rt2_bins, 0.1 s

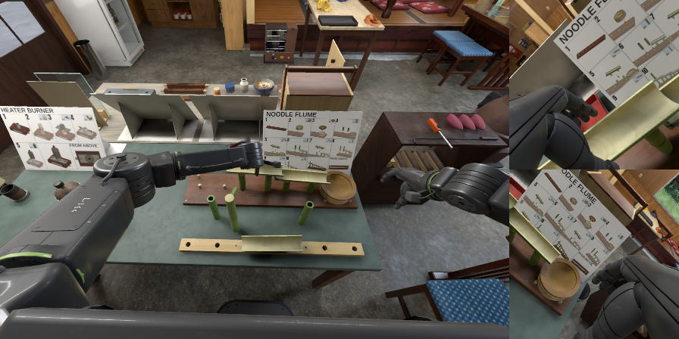R 423 -369 290, 0 0 -100, 100 1 0, 72, tips 13 -3 105, 18 81 106, 3 82 106, -11 82 102, -23 82 89. L 594 3 179, 3 -2 -100, -100 3 -3, 62, tips 12 -4 105, 18 -78 107, 3 -80 106, -11 -80 103, -23 -79 90. Base. Camera 129 0 768, 60 2 -80, 3 -100 0

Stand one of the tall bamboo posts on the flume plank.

0 128 128 128 128 128 128 27 128 128 128 128 128 128 128 128 128 128 128 128 128 128 128 119 116 128 129 129 116 16 128 128 128 128 127 128 128 129 128 128 128 128 128 128 128 128 128 128
